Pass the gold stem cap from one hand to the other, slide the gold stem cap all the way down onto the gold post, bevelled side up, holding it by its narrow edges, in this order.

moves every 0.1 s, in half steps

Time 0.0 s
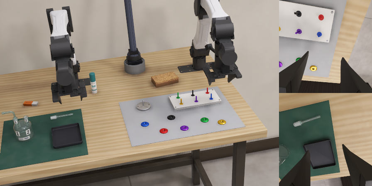C530 R417729630500600503599499513075 L564731649499600502599501514075

L500500500500500500479
L499506483498500499500
L497516457492502499500
L499526428486504497500
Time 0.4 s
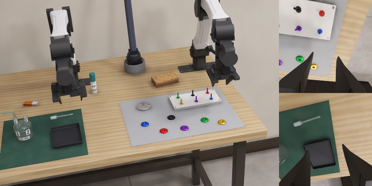C530 R417729630500600503599499513075 L564732645499600499599501513054

L499534409484504497500
L497538400482506496500
L499540401482506496500
L500542405482506496500
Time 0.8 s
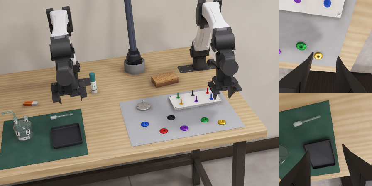C530 R417729630500600503599499513075 L564739628501599488599500510054

L499550407482506496500
L499550420485506495500
L497544438489506496500
L499530460
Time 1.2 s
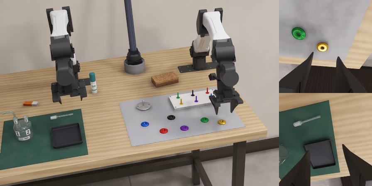C530 R417729630500600503599499513075 L563746616502598479600500508054

L499516477
hold
hold
L497508495501502498496
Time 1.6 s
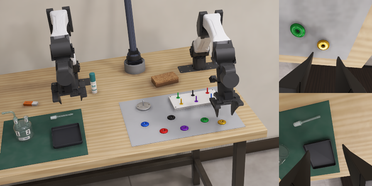C530 R417729630500600503599499513075 L564747614502598478600500508052

L492510497499500502500
L487512500499500504500
L484522503499500504500
L483526507499500504500
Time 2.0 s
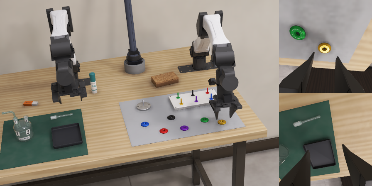C530 R417729630500600503599499513075 L562750614500598479600501508050

L487528506
L491524503497500503500
L492516499497500501500
L490520499499500502500
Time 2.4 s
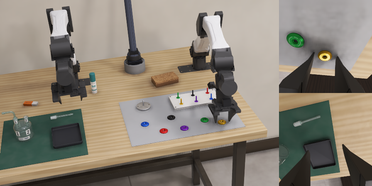C530 R417729630500600503599499513075 L562754615500598479600502508050

hold
hold
L491518501501500503487
L493516502501500503480
hold
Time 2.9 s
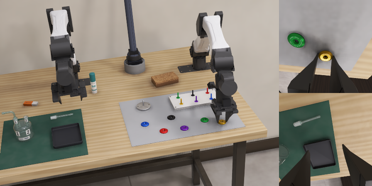C530 R417729630500600503599499513075 L561754615499598479600502508031

L493516502502500501497
hold
R502500501498498499479 L495510503
R517496499496492494500 L496478501500500500500
R534494501491484491500 L492442499497500501500
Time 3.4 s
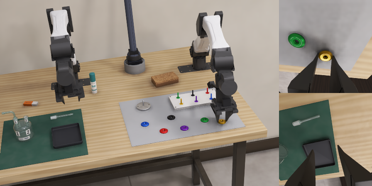C530 R419730629502600502599498515054 L561753616499598480600502508031

R554490503484476486500 L484412499496500507500
R566488503480470483500 L472400497494502513500
R571486501479466480500 L451412507494506523500
R570488500479466480500 L434432516496508532500
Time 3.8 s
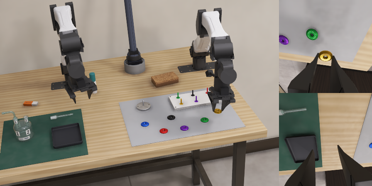C530 R430728629512599493594491534054 L556741617489597481599512506031

R571490502481468481500 L422450518494508538500
R572490505481468481500 L419460515493510540500
R573490503481466481500 L418466517495510540500
R571488502479466480500 L420470518495510540500
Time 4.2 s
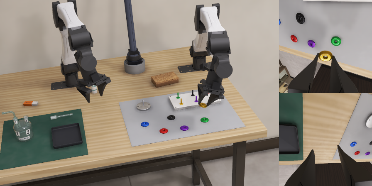C530 R443728629526596486584486553054 L542735620464591480593537499031

R571488502480466479500 L420474518498510539500
R572488505480466479500 L419476522497510541500
R573488507481466481500 L422476520495510540500
R573488509481468481500 L422474525495510540500
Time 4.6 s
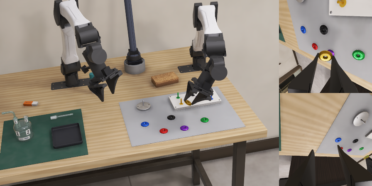C530 R454727630538590482571484568054 L530734623444581482583556495031

R571488509481468481500 L422474520495510540500
R569488508480466479500 L419474522497510541500
R570488506479466480500 L421476522497510541500
R571490507479466480500 L423476523497510541500
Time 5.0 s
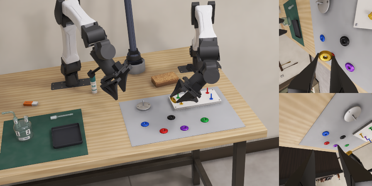C530 R466726630552583481554485583054 L516731627425564485566575489031

R574494506481466481500 L423474523497512541500
R571498507483466482500 L425474522498512539500
R570502506485466482500 L437476519498510533500
R571510507487466483500 L454478518498506525500
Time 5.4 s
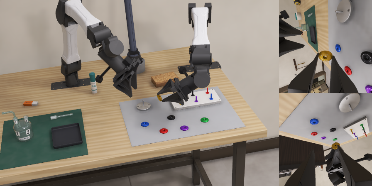C530 R479724631565574483535491593054 L503730630411545491546588486031

R574510506485466482500 L473480512497504516500
R572504505485468482500
R560500503486472485500
R545500504489478488500
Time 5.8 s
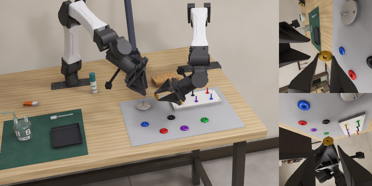C530 R492723631576564490514499599054 L501729631409540491541590485031

R529498501
hold
hold
hold
R513512500500500500500
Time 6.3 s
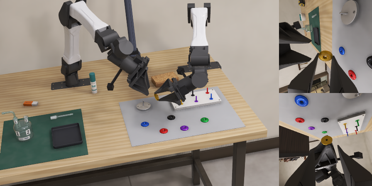C530 R494723631577563491512500599054 L501729631409540491541590485031

R515526501504504501500
R518532502506506502500
R520536504506506502500
R522538505
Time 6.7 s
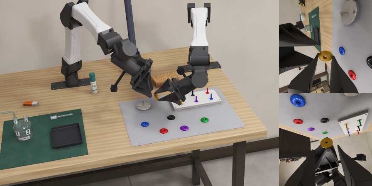C530 R497726631577563489515498599054 L501729631409540491541590485031

R524540504503504503500
R523530499501504503500
R523520495500504500500
R518514496
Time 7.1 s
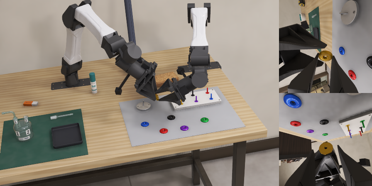C530 R501730631577563488517498599054 L501729631409540491541590485031

R516512495
R512508496500500500500
R510502495
hold
hold
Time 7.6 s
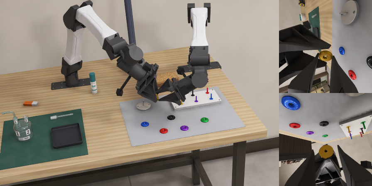C530 R501731631577563489517497599054 L501729631409540491541590485031

R510498495498500499483
hold
hold
hold
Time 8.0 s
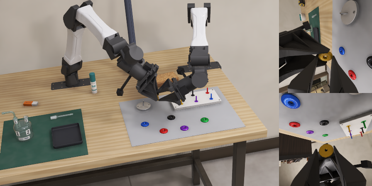C530 R502731631577563488517498599037 L501729631409540491541590485031

R505500497498500499493
hold
R506502496498502499497
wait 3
R506500496498500499496 L495484509499502504513
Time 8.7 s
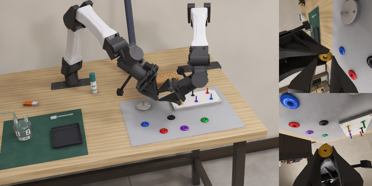C530 R502731631577563489517497599031 L501729631409540491541590484031

R506500496498500499509
hold
hold
L509480505
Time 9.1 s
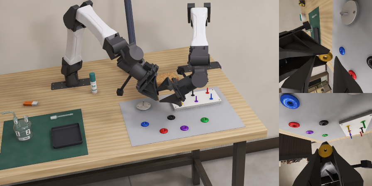C530 R502731631577563489517497599032 L501729631409540491541590484044

L535468503497500503500
L559458505494498498500
L581454504492494491500
R504508495499504502500 L585460509493492483500
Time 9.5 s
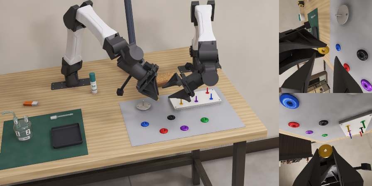C530 R502731631577563489517497599032 L512725632410543489544588486044

R504520495502510507500 L578474518496488473500
R504534493506516513500 L572484524498486468500
R507548492507520517500 L570488525497484465500
R508556488508522520500 L573492528499482464500
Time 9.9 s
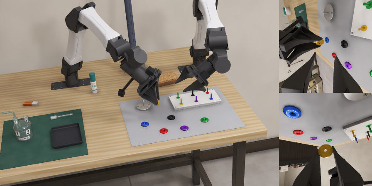C530 R502737630570569483527496596032 L525723636422559481562578489044

R509558486508524520500 L573494528500482462500
R509554486509524518500 L573496528500482462500
R508548488507522517500 L573494528500484462500
R508540490506518515500 L573492528499484464500
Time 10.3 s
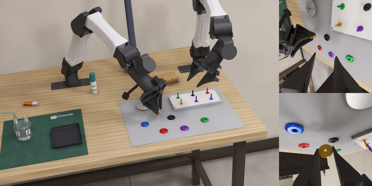C530 R503746627559577477541495591032 L538723640440576474579561497044

R506532494504512512500 L571492528499484464500
R499522497504508508500 L571494528499484464500
R489514501501502503500 L571494528499484464500
R485512506500500500500 L571494528499484464500
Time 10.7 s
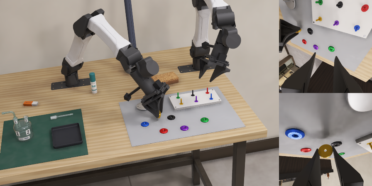C530 R502749626556579476545496589032 L550722644462587468591542506044

R482512511 L572492530500482462500
R477504511499500497500 L573490528500482462500
R479496508 L574490525497482463500
R476500509 L573490520497482465500
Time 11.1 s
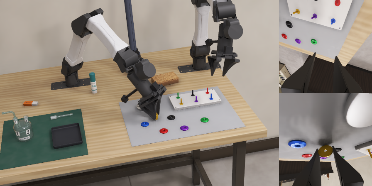C530 R499752628556579476545496589032 L563721647487592464597520516044

R476502509 L575490521497482463500
R473506512 L567490520496484467500
R473510512 L553492518498488474500
R477508511 L535494514497492482500
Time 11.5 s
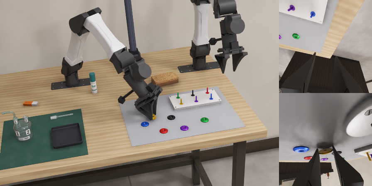C530 R496753630557578475545496589032 L574719650507593463597502525044

R485504508
R487504506501500503514
hold
R489502507
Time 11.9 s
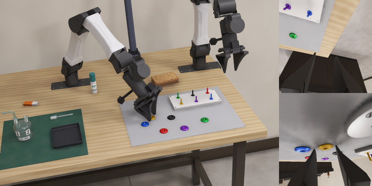C530 R495753630557578474545496589046 L575720651509593463597500526044

hold
R488502511503498503500
R485504514505498504500
R483504513507500504500
R485504514
R485502514
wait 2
R492510506503498503491
R497514501502498501484
R497516501
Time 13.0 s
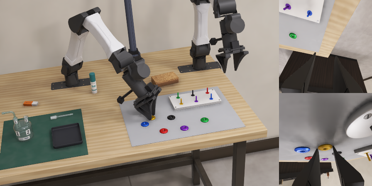C530 R495753630557578475545496589033 L575720651509593463597500526044

R496516501502500501497
hold
R495510503
R497476501502498501500
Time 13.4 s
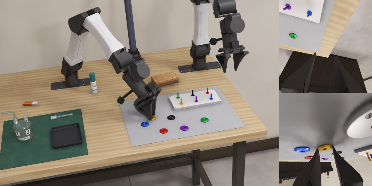C530 R495753630558578474545496589031 L575720651509593463597500526044

R502438501500500500500
R520406504497500497500
R542392508494502494500
R574412525494502492500
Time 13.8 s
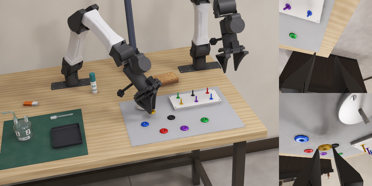C530 R496746631556579476545495589031 L575720651509593463597500526044

R596442540
R606468550498500493500
R602490549499502496500
R585508547
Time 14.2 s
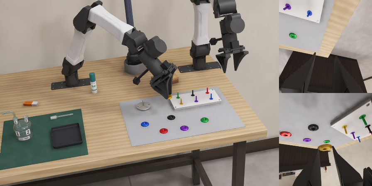C530 R515734639561575473545495589031 L575720651509593463597500526044

R572516543
R556518535501500503500
R542514525
R525510515
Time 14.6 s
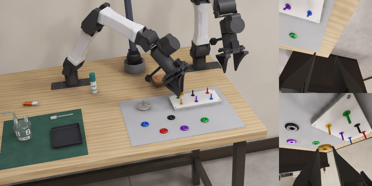C530 R526737646560575474545495589031 L575720651509593463597500526044

hold
hold
hold
R503514509506498502500
R503524518509494503500
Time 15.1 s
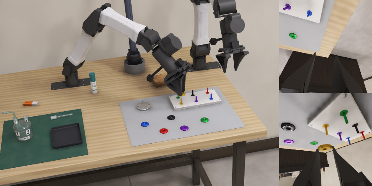C530 R527737647560575474545495589031 L575720651509593463597500526044

R501526522511494504500
R501524517509496505500
R500524513507496504500
R501524509
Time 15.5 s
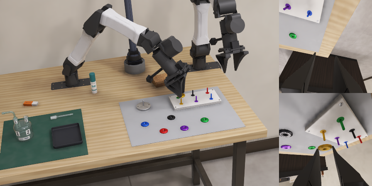C530 R527740649560577479542491590031 L575720651509593463597500526044

R502518507505498504500
R502514507
R502512507
hold
R503508505
R507502504501500498500
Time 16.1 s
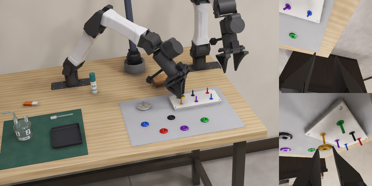C530 R527741649559578480542491590031 L575720651509593463597500526044

R510494501499500497500
R508494501
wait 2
R506500502
R504504501500500500500
R501510503501500503500
R501516503
R501520503
R503522505503500505500
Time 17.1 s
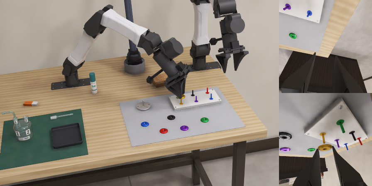C530 R527741649559578480542491590031 L575720651509593463597500526044

R499526504
R497528503
R499524504503500505500
R498528506
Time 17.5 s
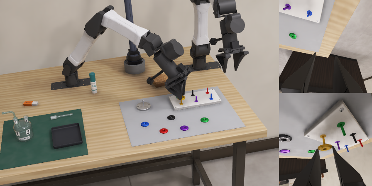C530 R527743649558579481542491590031 L575720651509593463597500526044

hold
R499520504
hold
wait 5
R499522502
